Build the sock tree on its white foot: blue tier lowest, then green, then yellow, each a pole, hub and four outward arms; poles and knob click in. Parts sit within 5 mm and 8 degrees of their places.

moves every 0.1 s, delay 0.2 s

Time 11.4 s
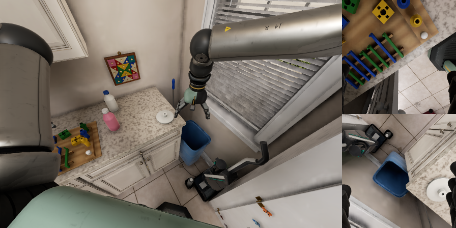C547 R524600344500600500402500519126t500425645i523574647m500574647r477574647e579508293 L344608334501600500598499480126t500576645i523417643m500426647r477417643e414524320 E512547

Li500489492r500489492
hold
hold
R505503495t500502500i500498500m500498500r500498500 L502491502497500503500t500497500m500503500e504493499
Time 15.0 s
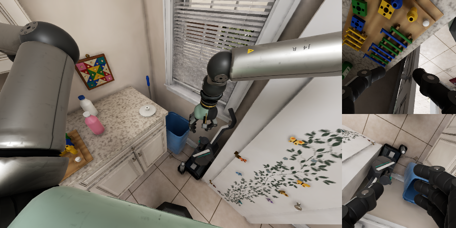C546 R535611333500600501402500519040t500470645i523528646m500528646r477528646e593512294 L348595342477591466597518481036t500528645i523397629m500474647r477397629e429524328 E512547

hold
hold
hold
hold
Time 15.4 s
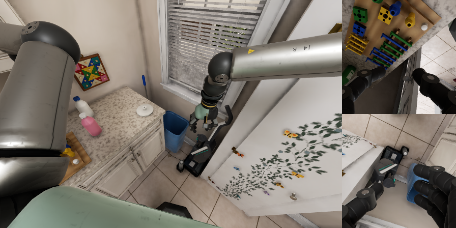C547 R536612332500600500402500519040t500470645i523528646m500528646r477528646e593512291 L349595342476591465597518481036t500528645i523397629m500474647r477397629e429524325 E512547

hold
R499499497
hold
hold
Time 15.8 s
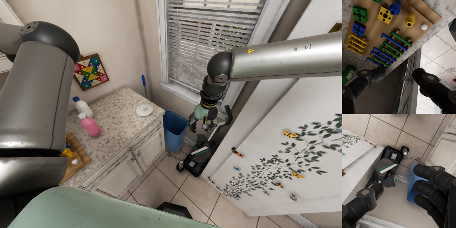C547 R535611332500600500402500519040t500470645i523528646m500528646r477528646e593512291 L348595341477591465597518481036t500528645i523397629m500474647r477397629e429524325 E512547

hold
R506504495 L504492502497500504500
R510509490 L506486505494500507500e510499501
R519517484 L512483509490501512500
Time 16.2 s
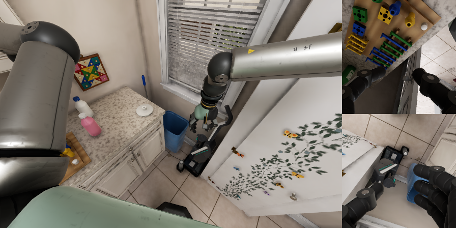C547 R535612332500600500402500519040t500470645i523528646m500528646r477528646e593512290 L349595341476591465597518481036t500528645i523397629m500474647r477397629e429524325 E512547

R527524479 L518482511485501517500
R533530477 L523483511479501525500
R535533475 L526484508475502531500
R535533475e527516488 L525488503473503534500
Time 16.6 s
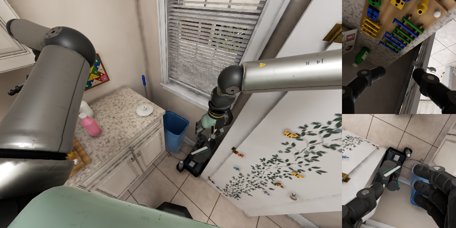C547 R545621325500600500402500519040t500470645i523528646m500528646r477528646e601516289 L354587346458575449591534475036t500528645i523397629m500474647r477397629e438526327 E512547

R534532474 L522492498472504536500
R533532472 L519495494473505538500
R533532472e532531483 L516496493474507537500
R532531474e535538479 L515498494475508536500
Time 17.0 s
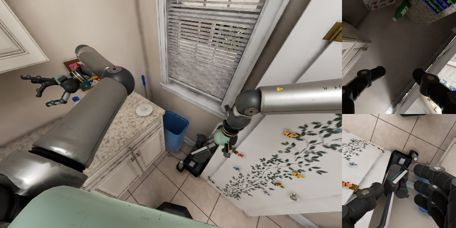C547 R557633316500600500402500519040t500470645i523528646m500528646r477528646e613523283 L361582347432528433568558455036t500528645i523397629m500474647r477397629e457551330 E512547

R532530475e532539476 L515499495475509535500
R530529477e529537473 L513499497476509534500
R530530476e525534471 L513501498476510535500
R529530476e522532468 L513500499477511535500
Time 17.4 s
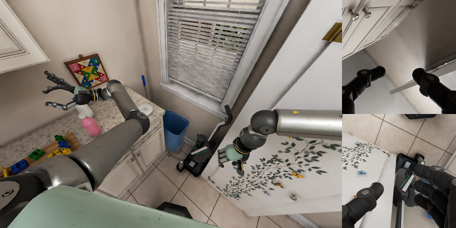C547 R573649304499600500402499519040t500470645i523528646m500528646r477528646e627538274 L369579346427458446522560423036t500527645i523397629m500474647r477397629e466592320 E512547

R530531474e520529466 L515501500477511536500e451563439
R529533473e517528464 L519500503477512538500e440546439
R527535472e514525465 L523498505478514539500e429531440
R524537470500499500500e510522468 L529498508480515539500e422518446
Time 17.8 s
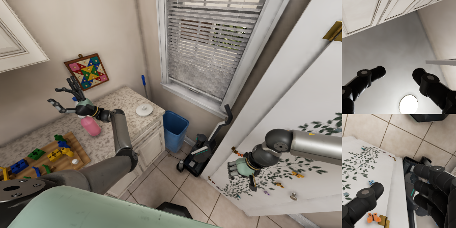C547 R587663294500600500402499520040t500470645i523528646m500528646r477528646e638552259 L377578348457412479483531406036t500527645i523397629m500474647r477397629e452625296 E512547

R521538470e507522469 L535496511482516540500
R516539469500500500500 L542497514484517539500
R512539469 L549499516486518538500
R507540468e501518483 L554503515489518537500
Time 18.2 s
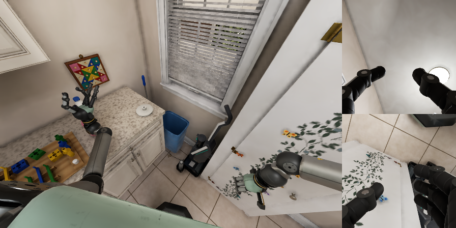C547 R598680282500600500402500519040t500470645i523528646m500528646r477528646e644563245 L393577354512401511456485411036t500527645i523397629m500474647r477397629e420634272 E512547

R503541467 L556506512492518534500
R498541467 L555510507494516531500
R495542467e496523493 L554514504495516531500
R493542467 L547517500497514529500
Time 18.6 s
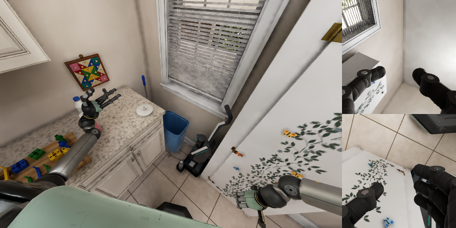C547 R601698268500600500402500519040t500470645i523528646m500528646r477528646e645570237 L418580360562423514452448429036t500527645i523397629m500474647r477397629e392620268 E512547

R491542467 L539518496499513526500
R490543468 L531519494500511523500
R490543469e488532499 L523519493501509522500
R490543470 L515517494501507520500
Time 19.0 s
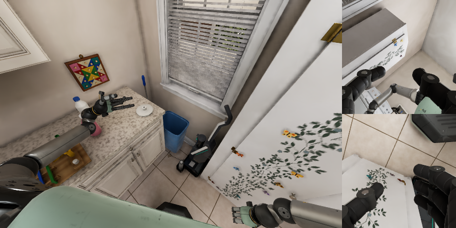C547 R597717254500600500402500519040t500470645i523528646m500528646r477528646e642581236 L438590360588453501462428442036t500527645i523397629m500474647r477397629e377600276 E512547

R489543471 L509514494501505518500
R489542472 L505511495501503516500
R488544471 L503510497501502515500
R488544473 L505509499500501513500
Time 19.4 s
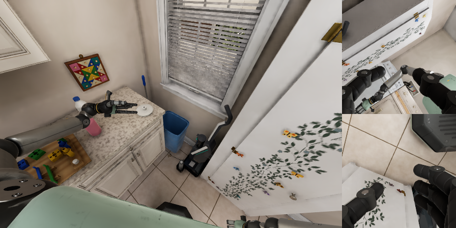C547 R593736241500600500402500519040t500470645i523528646m500528646r477528646e635596237 L445598357597479491478420444036t500527645i523397629m500474647r477397629e370582282 E512547

R487544473500501500500e470537499 L508507500499500513500
R487544473e466537497 L514506501498500514500
R488542475e464535493 L519506501498501515500
R489541475 L527507500497503517500
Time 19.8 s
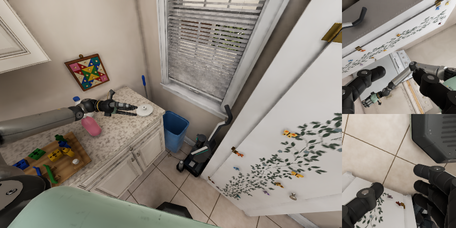C547 R587756230500600500402500520040t500470645i523528646m500528646r477528646e624612236 L448603358600498490493416445036t500527645i523397629m500474647r477397629e368568284 E512547

R490538476 L536507497496505520500
R492532480 L543509492496507525500
R494522487 L548513485496509532500
R497513492 L548515480498510538500
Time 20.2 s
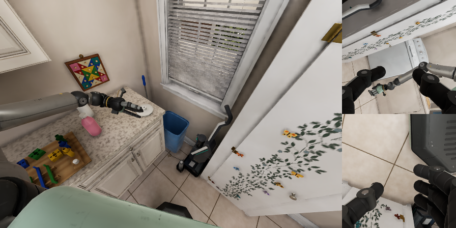C547 R583774219499600500402499520040t500470645i523528646m500528646r477528646e607627231 L461607357596523485513414450036t500527645i523397629m500474647r477397629e370559290 E512547

R500506496 L540517477502511542500
L529517476506510544500e550453540
L518515479512509545500
L508511486516508540500
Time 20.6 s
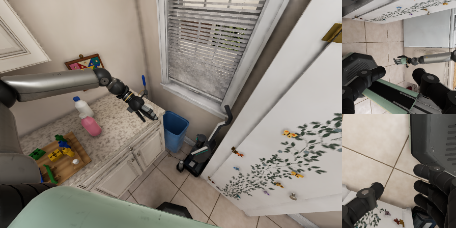C547 R581779217499600500402499519040t500470645i523528646m500528646r477528646e599632227 L479616349565571472550433445036t500527645i523397629m500474647r477397629e383545306 E512547

L504506492518507533500
R500499499 L502502496517505525500
L501499499514504517500
L500499500509503510500
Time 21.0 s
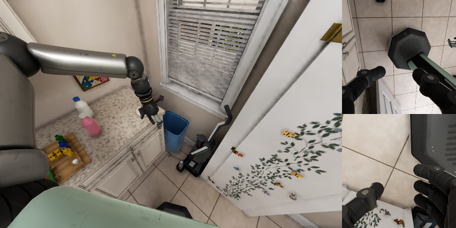C547 R580779217499600501402499520040t500470645i523528646m500528646r477528646e598633227 L481621344514598489568482429036t500527645i523397629m500474647r477397629e405527318 E512547

L500499500504502505500
hold
hold
hold
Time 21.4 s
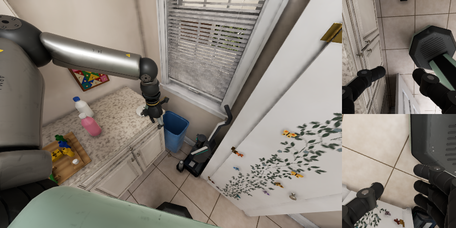C547 R581779217499600501402499519040t500470645i523528646m500528646r477528646e598632227 L481621345500600500567500425036t500527645i523397629m500474647r477397629e416521321 E512547

hold
L499499498
L499499497
L499499497
hold
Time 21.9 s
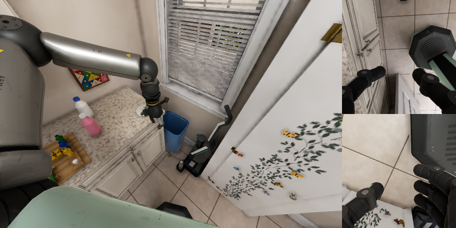C547 R581779217499600501402499519040t500470645i523528646m500528646r477528646e598632227 L481621345500600500567500425036t500527645i523397629m500474647r477397629e416521321 E512547

hold
hold
B504501505
B513502515
B523503526
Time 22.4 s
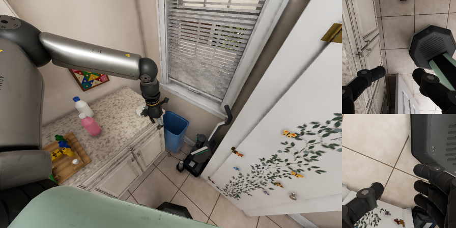C547 R581779217499600501402499519040t500470645i523528646m500528646r477528646e598632227 L481621344500600500567500425036t500527645i523397629m500474647r477397629e416521321 E512547

B532504536
B540505545
B547507552
B551508558
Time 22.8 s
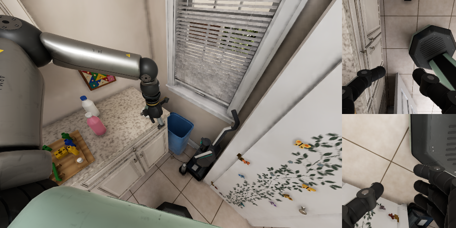C546 R581779218499600501402499519040t500470645i523528646m500528646r477528646e598633229 L481621345500600500567500425036t500527645i523397629m500474647r477397629e416521323 E512547

B553508561
B555509563
B556509564
B553509561
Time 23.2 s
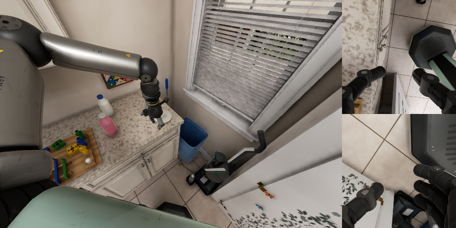C547 R580779217499600500402499519040t500470645i523528646m500528646r477528646e597632227 L481621344500600499567499425036t500527645i523397629m500474647r477397629e415521320 E512547

B550508557
B544507550
B538505543
B529504534
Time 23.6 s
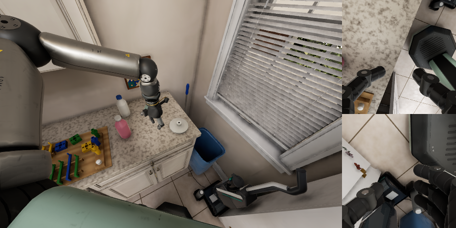C547 R580779216499600500402499519040t500470645i523528646m500528646r477528646e598632226 L481621344500600499567499425036t500527645i523397629m500474647r477397629e415521320 E512546

B521503524
B511501513
hold
R500500499500500500500
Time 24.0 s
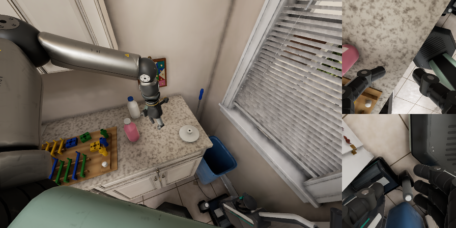C547 R581779215499600500402499519040t500470645i523528646m500528646r477528646e598632225 L481621343501600500567499425036t500527645i523397629m500474647r477397629e415520319 E512546

hold
hold
hold
hold
